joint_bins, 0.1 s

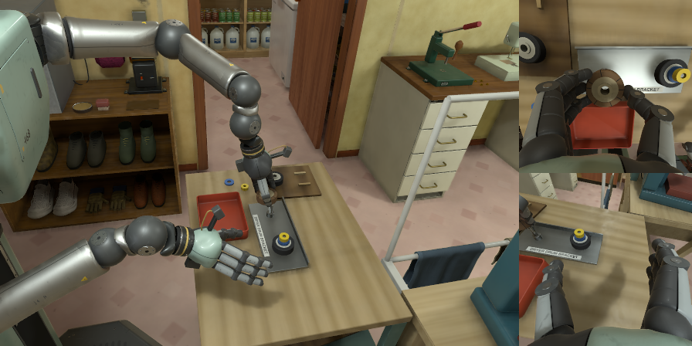R joints -19 6 -21 129 24 -45 68, 524 -145 123, 88 7 -47, 17 -97 17, 126, tips 0 -76 145, 23 74 147, 0 74 147, -23 74 147. L joints 85 20 -97 84 -72 -17 -124, 621 74 99, 27 -2 -96, -9 -100 0, 51, tips 0 34 145, 23 -28 146, 0 -35 147, -23 -27 146. Torso joints 830. Base. Camera 397 -691 769, 20 77 -60, 97 -22 4

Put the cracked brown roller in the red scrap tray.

128 128 128 128 128 128 128 255 128 128 128 128 128 128 128 128 128 128 128 128 133 132 120 147 130 127 143 74 128 128 128 128 128 128 128 128 128 128 128 128 128 128 128 128
